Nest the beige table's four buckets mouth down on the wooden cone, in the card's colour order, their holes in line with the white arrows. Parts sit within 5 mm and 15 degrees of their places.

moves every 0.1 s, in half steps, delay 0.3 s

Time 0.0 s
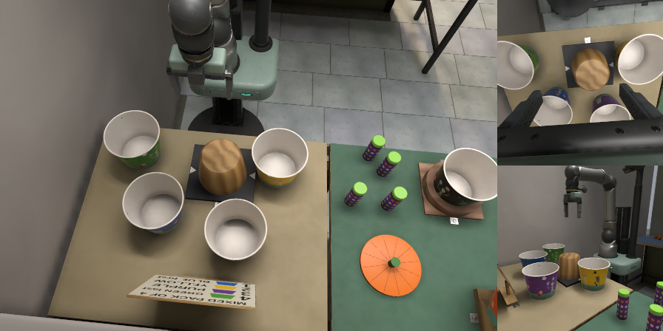C563 R474669381500600500600500491110e473612472

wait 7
Re491500499
hold
hold
R502502510496500500460e481500518
R501504521490500502460
R505508541482498503460
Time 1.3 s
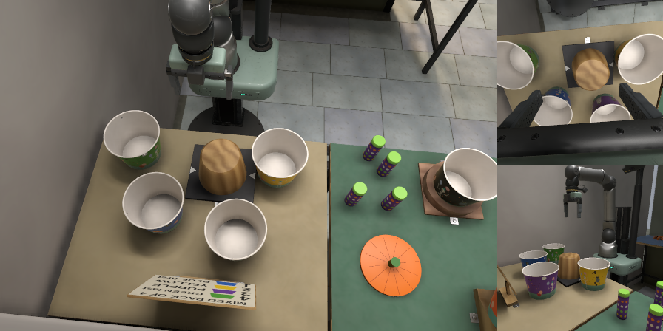C563 R474669381500600500600500491110e472612472

R506510555473498502460
R506508568467496502460
R509510571463496503488e417538620
R511510575463498503500e405554612
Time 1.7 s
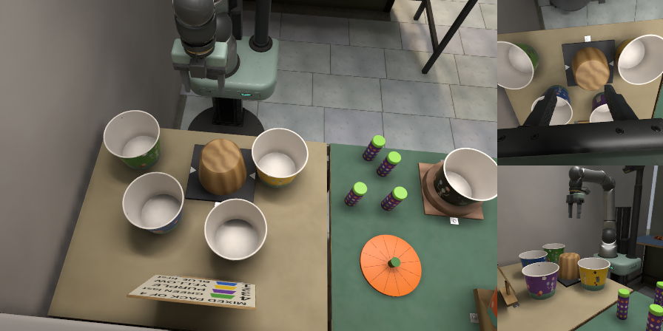C563 R475670386499600492600500491065e465613481

R509510576465498502500e403566602
R509510569467496502500e412570584
R508508561470498500500e432566570
R505506543479498501500e453550547
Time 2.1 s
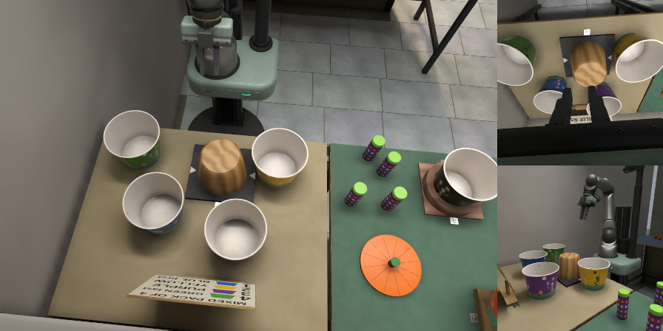C563 R476673402497594465600500494022e446621507

R503504526487498500500e470532524
R502502512e485516510
hold
hold
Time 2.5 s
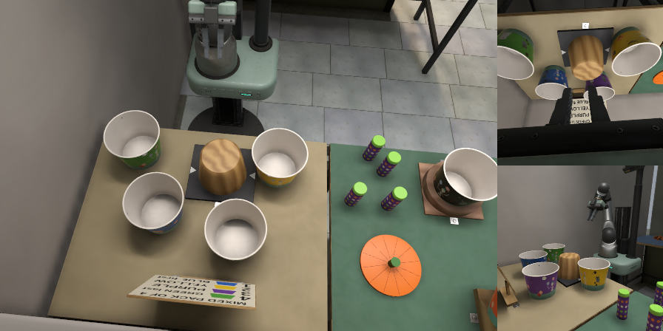C563 R478674415497583445600500495022e430635523

hold
hold
Re488502490
Re476504481
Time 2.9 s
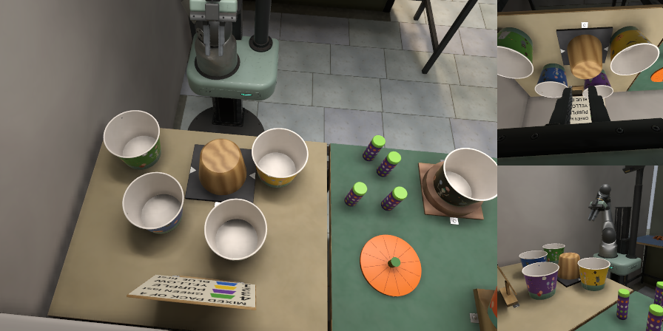C563 R478675417498582443600500496022e428637524

hold
hold
hold
hold
